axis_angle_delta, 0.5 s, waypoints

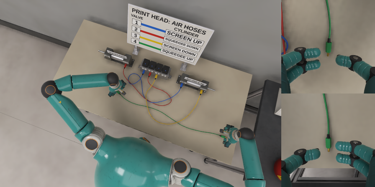R 362 -476 57, 0 0 -100, 100 4 0, 25, tips 0 -22 129, 12 20 131, -12 20 131. L 409 252 58, 0 0 -100, -90 43 0, 24, tips 0 21 129, 12 -20 131, -12 -20 131. Base. Camera 162 -3 1238, 23 9 -97, 34 -94 -1

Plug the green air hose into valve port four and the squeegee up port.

right position: 0.0 -0.2 -5.7; rotation: -0.16 0.43 -0.89 1.0; thumb: 0.0 -0.1 0.1; index: 0.0 0.0 0.0; middle: 0.0 0.0 0.0
left position: -0.2 -0.2 -5.8; rotation: 0.11 0.08 -0.99 0.6; gripper: 2.5; thumb: 0.0 0.0 0.0; index: 0.0 -0.1 0.0; middle: 0.0 -0.1 0.0
base: 0.0 0.0 0.0
